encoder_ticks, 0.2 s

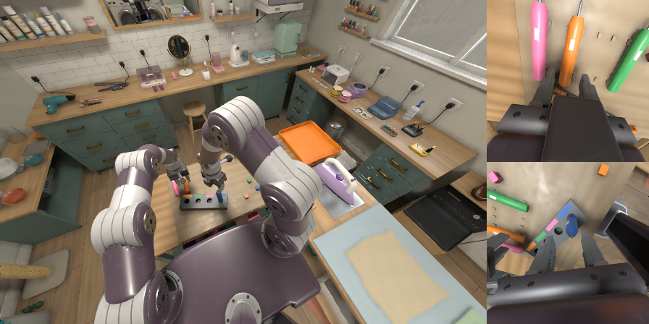R joints -22 15 35 105 -2 23 -98, 375 -66 198, 3 0 -100, -85 -52 -3, 44. L joints -12 61 18 63 0 37 12, 547 84 76, 1 0 -100, 0 -100 0, 44. Torso joints 860. Base. Camera 9 -31 866, 53 -25 -81, -42 -91 0
1798,2216,2447,3246,2023,2309,938,44,1909,2747,2252,2767,2050,2467,2187,44,860,0,0,2048

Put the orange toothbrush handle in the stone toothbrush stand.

1799,2217,2447,3245,2023,2310,937,44,1906,2779,2253,2746,2041,2454,2192,44,860,0,0,2048
